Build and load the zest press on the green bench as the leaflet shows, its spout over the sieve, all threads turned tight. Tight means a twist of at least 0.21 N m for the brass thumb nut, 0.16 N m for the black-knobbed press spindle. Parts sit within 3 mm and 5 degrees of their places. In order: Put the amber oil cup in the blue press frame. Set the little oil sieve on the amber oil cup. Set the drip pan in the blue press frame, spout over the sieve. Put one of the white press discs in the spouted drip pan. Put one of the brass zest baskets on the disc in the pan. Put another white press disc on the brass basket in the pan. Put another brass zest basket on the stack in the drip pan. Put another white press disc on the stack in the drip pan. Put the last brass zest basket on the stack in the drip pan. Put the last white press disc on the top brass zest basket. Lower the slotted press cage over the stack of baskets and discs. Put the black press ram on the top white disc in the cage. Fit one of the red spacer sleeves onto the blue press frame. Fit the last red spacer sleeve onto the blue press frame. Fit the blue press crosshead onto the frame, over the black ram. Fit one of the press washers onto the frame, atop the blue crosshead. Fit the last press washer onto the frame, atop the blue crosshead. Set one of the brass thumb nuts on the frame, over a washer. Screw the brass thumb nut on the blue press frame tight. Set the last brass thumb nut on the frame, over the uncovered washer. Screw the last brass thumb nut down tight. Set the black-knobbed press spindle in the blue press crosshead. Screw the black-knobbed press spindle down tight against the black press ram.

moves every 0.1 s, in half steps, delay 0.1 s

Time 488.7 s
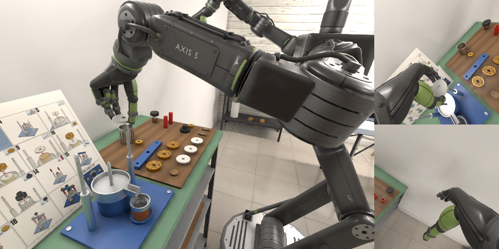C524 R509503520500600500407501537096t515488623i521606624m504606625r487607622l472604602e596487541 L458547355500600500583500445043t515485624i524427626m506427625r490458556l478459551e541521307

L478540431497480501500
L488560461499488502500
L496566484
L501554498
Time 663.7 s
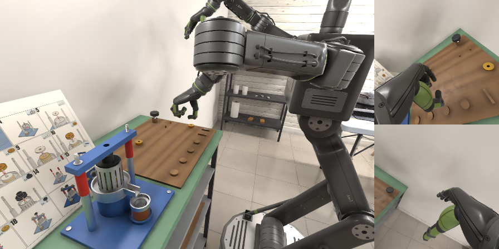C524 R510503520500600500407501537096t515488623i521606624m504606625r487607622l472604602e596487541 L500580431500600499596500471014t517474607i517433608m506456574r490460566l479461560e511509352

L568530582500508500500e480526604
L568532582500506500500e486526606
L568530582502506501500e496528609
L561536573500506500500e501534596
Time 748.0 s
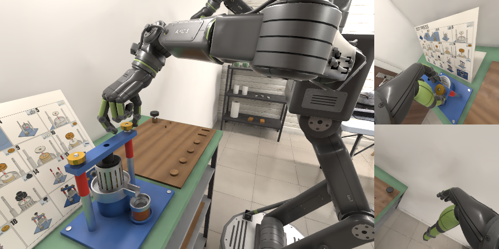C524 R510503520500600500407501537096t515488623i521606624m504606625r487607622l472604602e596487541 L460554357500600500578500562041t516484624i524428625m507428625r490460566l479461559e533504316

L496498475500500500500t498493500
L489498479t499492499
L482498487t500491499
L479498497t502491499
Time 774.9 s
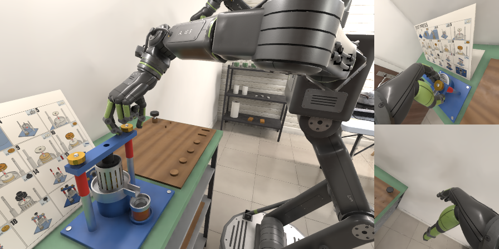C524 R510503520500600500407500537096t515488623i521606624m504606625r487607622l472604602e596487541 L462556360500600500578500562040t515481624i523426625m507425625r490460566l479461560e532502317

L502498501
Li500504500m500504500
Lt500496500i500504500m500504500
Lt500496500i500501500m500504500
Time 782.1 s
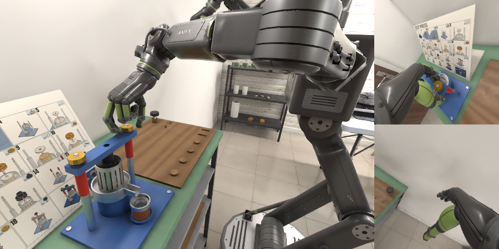C524 R510503520500600500407500537096t515488623i521606624m504606625r487607622l472604602e596487541 L462556360500600500578500563041t515481624i524426625m507425625r490460566l479461559e531502318

Lt500496500i500505500m500505500
hold
Lt500496500i500505500m500505500
Lt500497500i500505500m500505500
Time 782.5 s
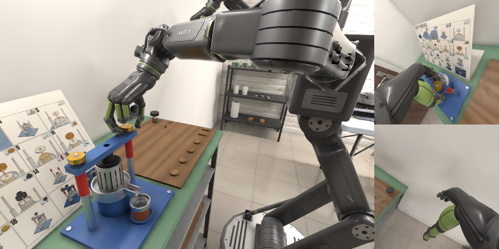C524 R510503520500600500407501537096t515488623i521606624m504606625r487607622l472604602e596487541 L462556360500600500578500562032t515478624i524431625m507430625r490460566l479461559e531502318

Lt500497500i500505500m500505500
Lt500497500i500499500m500503500
Lt500496501i500499500m500500499
Lt500496500
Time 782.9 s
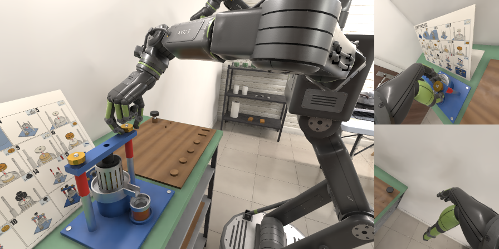C524 R509503520500600500407501537096t515488623i521606624m504606625r487607622l472604602e596487541 L461556360500600500578500562027t515475624i524432626m507433626r490460566l479461559e531502318

Lt500496500
Lt500495500
hold
Lt501489497i499507498m499506498r500500499l500499499
Lt502477491i498514496m499512495r500500497l500500498
Lt504467485i498519494m499517493l501500497
Lr500500497l501500497
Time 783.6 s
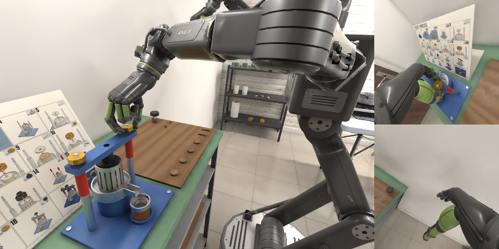C524 R510503520500600500407500537096t515488623i521606624m504606625r487607622l472604602e596487541 L462556360501600500578500562022t515469624i524432625m506433625r490460565l479461558e531502318

Lt502475490i498514496m500513495r500500497
L503496499500504500500t501478492i498512497m500511497r500500497l500500498
L503496499500528500500r500500497l500500498
L503496499500552500500t501476491m499512496r500500497l500500498
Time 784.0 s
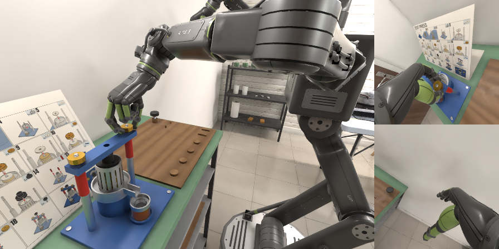C524 R510503520500600500407501537096t515488623i521606624m504606625r487607622l472604602e596487541 L462556360501600500579500562021t516469624i524433625m506433625r490460561l479461555e532502317

L501496498502562501500t500472488i498515495m499513494r500499497l500499498
L500496500502562501500t499469486i498518494m500514494l500499498e535514468
L501496503502538501500t499468486i498519494
L501496505502514501500m500510496r500499499l500499499
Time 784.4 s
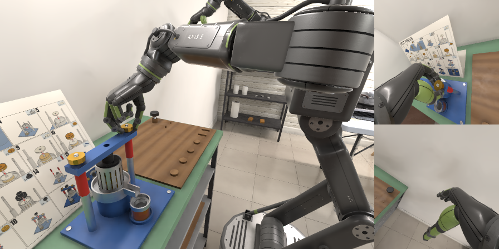C524 R510503520500600500407500536096t515488623i521606624m504606625r487607622l472604602e596487541 L462556359501600500597499524019t519469624i524432625m505437624r490460558l479460553e539506310

Lt497468485m500509496l500499499
hold
L500496507500504500500t496468485i498520493r499499499l500499499
L500496507500518500500
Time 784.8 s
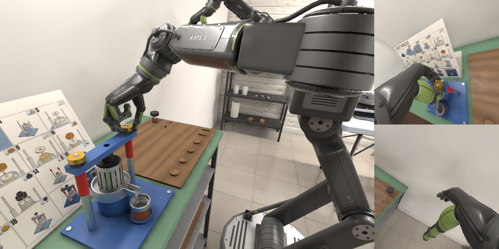C524 R510503520500600500407500536096t515488623i521606624m504606625r487607622l472604602e596487541 L462556359500600500598500519018t519468624i524432626m505438624r490459557l478459551e540506309

L500496507500534500500
L500496507500550500500t495468485r500498499
L499496509502556501500
L501496510502538501500
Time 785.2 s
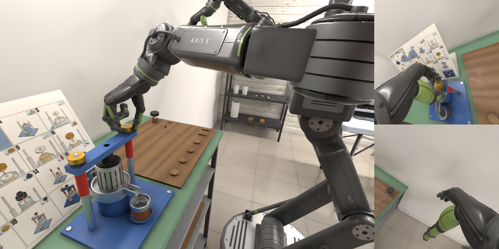C524 R510503520500600500407500536096t515488623i521606624m504606625r487607622l472604602e596487541 L461556359501600499600499492018t520469624i524432626m505439624r490457556l478458551e543509306

Lt493468485
hold
hold
Lt496484494i498510497m501504498
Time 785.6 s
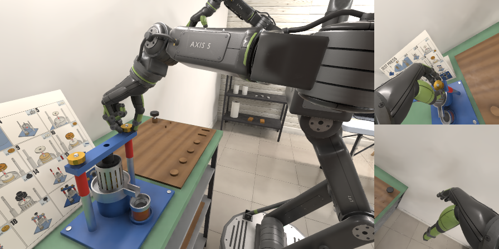C524 R510503520500600500407500537096t515488623i521606624m504606625r487607622l472604602e596487541 L461556359500600500598500482018t520469624i525433625m505439624r490457555l478458551e544509306

Lt501500500i500500501m500501500
Lt500502500i500498500m500498500
Lt499503500i500496500m500495500
Lt497510500i500491500m501489501r500501502l500501501
L504496505500502500500t495510500i500495500m501488501r500504504l501503503
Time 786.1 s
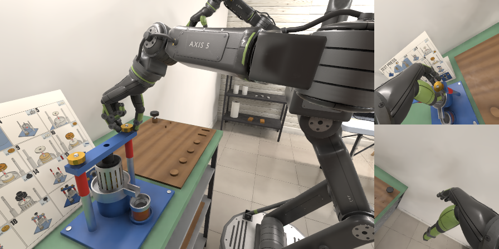C524 R509503520501600500407501537096t515488623i521606624m504606625r487607622l472604602e596487541 L461556360500600500598500481026t521473624i525430626m504435624r490457556l478458551e544509306

Lt495508500i499498500m502492501r500501505l500501504
Lt497502500r500501503l500501503
Lm501500500r500500506l501501506
Lt499499500
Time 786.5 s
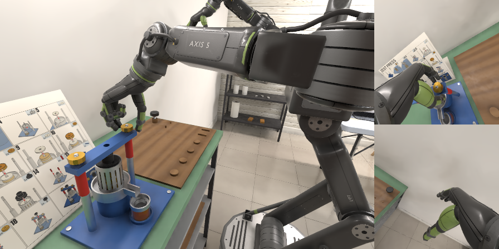C524 R510503520500600500407500537096t515488623i521606624m504606625r487607622l472604602e596487541 L461556360500600500598500480041t516482624i524426626m506425625r490459561l478460555e544510306

Lr500501504
Lr500500502
hold
L504484505t500512500i500488500m500488500
L503462511t500514500i500486499m500486500
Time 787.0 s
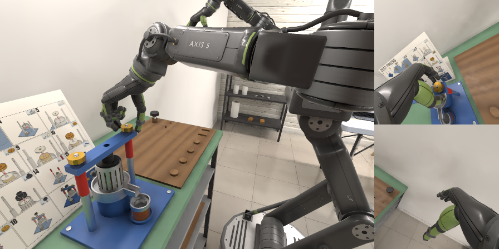C524 R510503520500600500407501537096t515488623i521606624m504606625r487607622l472604602e596487541 L461556360500600500598500480040t515481624i524426626m506425625r490460566l479461559e544510306

L503462539500502500500i500488499
L501490577i500495500
L501514605500504500500e445468549
L501524612500504500500e443466557
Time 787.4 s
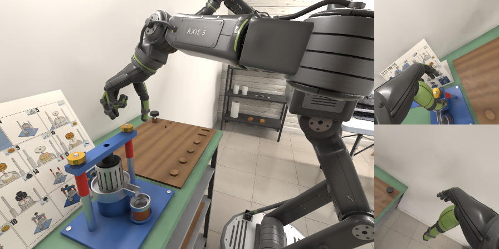C524 R510503520500600500407500537096t515488623i521606624m504606625r487607622l472604602e596487541 L461552371500600500598500479068t515495624i524411625m506412625r490460566l479461559e536504312

L500526609500504500500e444468564
L501526608500504500500
L502526606502504501500
L501526608502504501500
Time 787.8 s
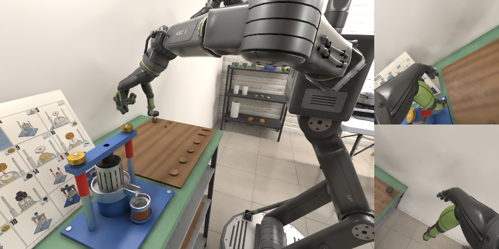C524 R509503520501600500407501537096t515488623i521606624m504606625r487607622l472604602e596487541 L460557393501600499597499476068t515495624i524411626m506412625r490460566l479461559e527499323

L501526608499504502500
L501526608500504500500e455496592
L500526607502504501500e461500593
L501526608502504501500e466506596
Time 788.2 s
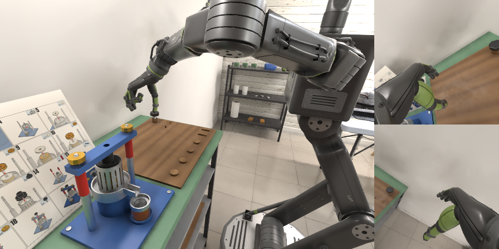C524 R510503520500600500407500537096t515488623i521606624m504606625r487607622l472604602e596487541 L460564419501600500596499473068t515495624i524411626m506412625r490460566l479461559e514498347

L501526608502504501500e472514599
L501526608501504503500e478516603
L501526605501504503500
L500526607502504501500
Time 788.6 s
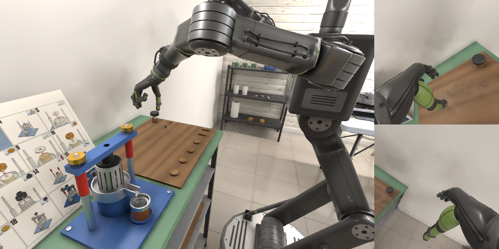C524 R510503520500600500407501537096t515488623i521606624m504606625r487607622l472604602e596487541 L459570440500600500596499471068t515495624i524411626m506412625r490460566l479461559e510500363

L500526607500504500500
L501526605500504500500e509532610
L501526600502504501500
L499526588501504503500
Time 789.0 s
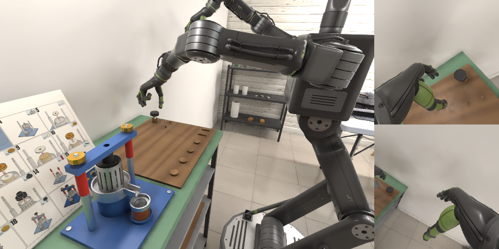C524 R510503521500600500407500537096t515488623i521606624m504606625r487607622l472604602e596487541 L459577467501600499594499467068t515495624i524411626m506412625r490460566l479461559e511509392

L500526563
L501526531
L499518506
L499508497
